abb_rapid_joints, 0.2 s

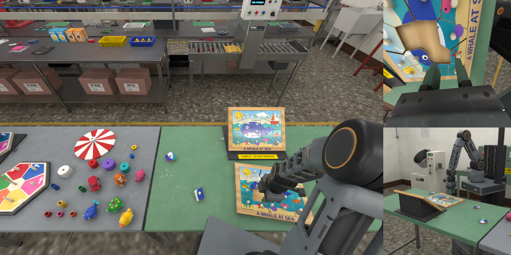R joints 0 25 138 -1 17 72, 361 -3 82, 1 -1 -100, -95 -32 0, 34. Torso joints 548. Base. Camera 13 197 776, 63 26 -74, 38 -92 0
MoveAbsJ [0.5,25.0,137.6,-1.2,17.0,72.1], vmax, fine, tool0;
g_MoveTo 33.9;
Set_torso [548.4];
Set_base [0.0,0.0,0.0];

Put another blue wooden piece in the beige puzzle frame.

MoveAbsJ [-9.3,25.8,135.5,0.4,18.5,69.4], vmax, fine, tool0;
